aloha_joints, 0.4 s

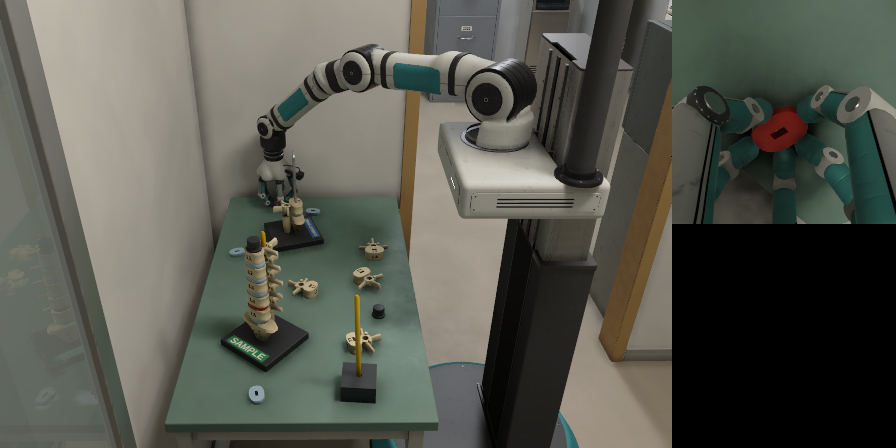R joints 39 86 44 0 49 -41, 594 -440 755, 1 0 -100, 100 2 0, 26, tips 0 -28 146, 28 -9 146, 10 14 146, -10 14 146, -27 -9 146. Torso joints 788. Base. Camera 396 1250 1679, 1 -86 -51, -100 -1 0
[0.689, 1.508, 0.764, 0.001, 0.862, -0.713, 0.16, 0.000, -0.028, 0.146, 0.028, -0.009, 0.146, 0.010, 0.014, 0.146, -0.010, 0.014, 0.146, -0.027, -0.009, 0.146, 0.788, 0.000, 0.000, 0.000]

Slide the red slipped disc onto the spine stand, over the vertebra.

[0.685, 1.389, 0.889, -0.003, 0.835, -0.689, 0.07, 0.000, -0.020, 0.143, 0.017, -0.006, 0.141, 0.005, 0.006, 0.141, -0.005, 0.004, 0.140, -0.017, -0.007, 0.142, 0.788, 0.000, 0.000, 0.000]
